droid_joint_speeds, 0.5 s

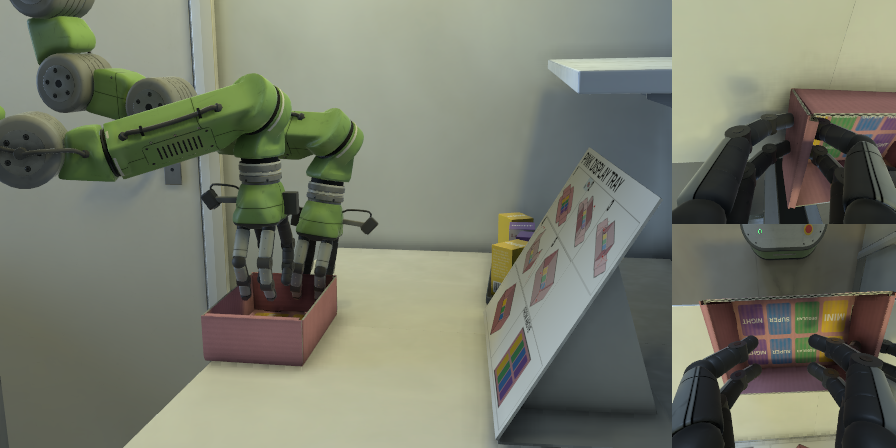R joints -22 4 48 53 132 132 65, 519 -17 87, 1 1 -100, 1 100 1, 55, tips 19 -36 147, 18 35 147, -18 36 146, -18 -36 146. L joints -5 12 53 23 48 -116 137, 549 119 33, -14 -15 -98, 7 -99 14, 3, tips 18 23 144, 18 4 141, -18 3 143, -18 22 144. Torso joints 752. Base. Camera 868 -1043 405, -23 95 -21, 97 23 -2

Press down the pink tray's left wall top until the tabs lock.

[-0.08, -0.03, 0.00, 0.10, 0.05, -0.02, 0.09, 0.56, 0.000, 0.000, 0.000, 0.000, 0.000, 0.000, 0.000, 0.000, 0.000, 0.000, 0.000, 0.000, -0.01, 0.46, -0.40, -0.19, -0.02, 0.12, -0.10, 1.00, 0.000, 0.000, 0.000, 0.000, 0.000, 0.000, 0.000, 0.000, 0.000, 0.000, 0.000, 0.000, 0.000, 0.000, 0.000, 0.000]
